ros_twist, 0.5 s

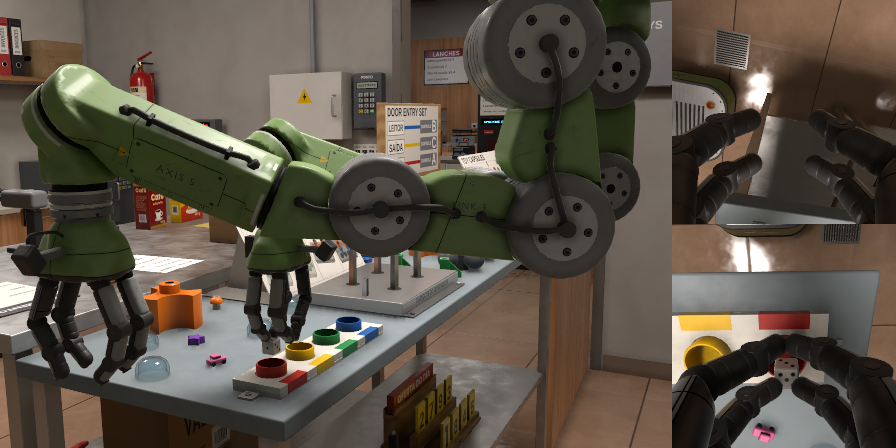R 449 92 942, -1 0 -100, -1 100 0, 0, tips 18 -5 146, 18 8 146, -18 13 147, -18 -9 147. L 467 413 997, 0 0 -100, 99 17 0, 32, tips 19 24 147, 18 -24 147, -18 -24 147, -18 25 147. Base. Camera -87 897 1241, 48 -87 -15, -88 -48 -2

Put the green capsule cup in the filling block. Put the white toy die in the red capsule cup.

right_twist: {linear: {x: 0.001, y: 0.002, z: -0.001}, angular: {x: 0.00, y: 0.00, z: 0.00}}
right_gripper: {position: 0.000}
right_thumb: {thumb_x: 0.000, thumb_y: 0.000, thumb_z: 0.000}
right_index: {index_x: 0.000, index_y: 0.000, index_z: 0.000}
right_middle: {middle_x: 0.000, middle_y: 0.000, middle_z: 0.000}
right_ring: {ring_x: 0.000, ring_y: 0.000, ring_z: 0.000}
left_twist: {linear: {x: 0.003, y: 0.000, z: -0.002}, angular: {x: 0.00, y: 0.00, z: 0.00}}
left_gripper: {position: 0.033}
left_thumb: {thumb_x: 0.000, thumb_y: 0.000, thumb_z: 0.000}
left_index: {index_x: 0.000, index_y: 0.000, index_z: 0.000}
left_middle: {middle_x: 0.000, middle_y: 0.000, middle_z: 0.000}
left_ring: {ring_x: 0.000, ring_y: 0.000, ring_z: 0.000}
cmd_vel: {linear: {x: 0.000, y: 0.000}, angular: {z: 0.000}}
